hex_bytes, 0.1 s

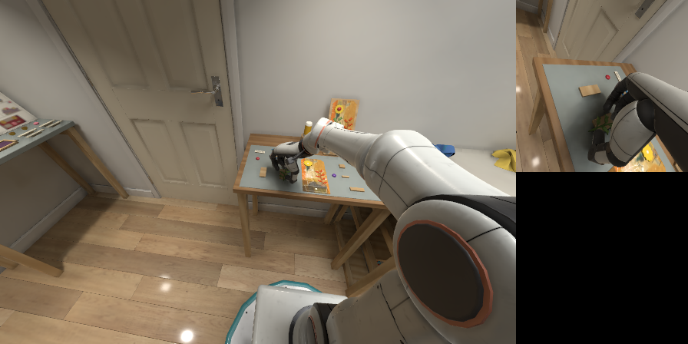R 105 520 531, 0 100 0, -53 0 85, 27, tips 23 33 154, 23 101 156, 9 62 105, -14 57 93, -30 56 84. Base. Camera 536, 0 69 73, 100 0 0

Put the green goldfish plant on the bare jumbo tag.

8087FA84C80A80081BCC3800800800800800800800800800800800800800800800800800800
